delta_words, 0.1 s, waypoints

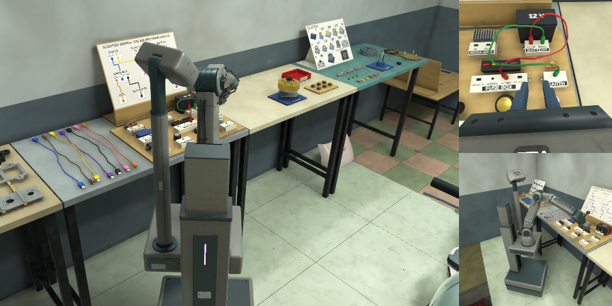R -55 837 1882, -37 77 52, 74 -9 66, 26. Base. Camera 1808, 2 50 86, 100 -4 0

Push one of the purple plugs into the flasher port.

R left 47 up 3 near 55 tipnear 6 cw 1 tipright 5 B500500500
